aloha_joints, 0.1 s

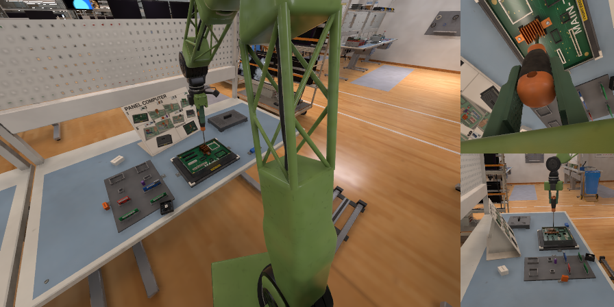R joints -18 19 106 0 55 -88, 695 211 243, 0 0 -100, -96 -28 0, 31. Torso joints 550. Base. Camera 23 181 618, 74 -12 -66, -16 -99 0
[-0.321, 0.324, 1.852, -0.003, 0.964, -1.531, 0.30, 0.550, 0.000, 0.000, 0.000]

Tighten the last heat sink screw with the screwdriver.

[-0.319, 0.316, 1.866, -0.002, 0.958, -1.874, 0.21, 0.550, 0.000, 0.000, 0.000]
